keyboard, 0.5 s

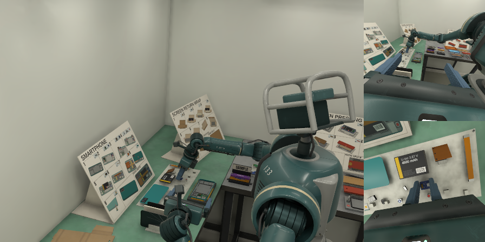R 43 908 1612, -32 94 11, 32 0 95, 24. L 71 682 1076, 27 10 96, 96 10 -28, 110. Base. Camera 936, 2 36 93, 100 -6 0

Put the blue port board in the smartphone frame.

R> d79 r32 s26 i3 l1 x4
